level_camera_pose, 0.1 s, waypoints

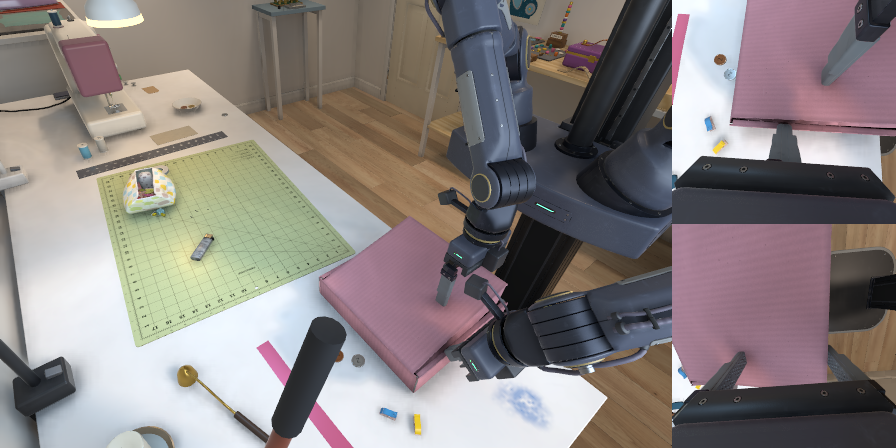R 250 531 457, -1 100 0, 79 1 61, 110. L 210 562 332, -30 88 37, 80 1 60, 0. Base. Camera 621, 1 65 76, 100 -2 0
R563633364499600500579501561110 L552640333470588537580501560000 B500500500

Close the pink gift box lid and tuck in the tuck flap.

R562635364494600496579507561110 L553642333471588537580500560000 B500501500
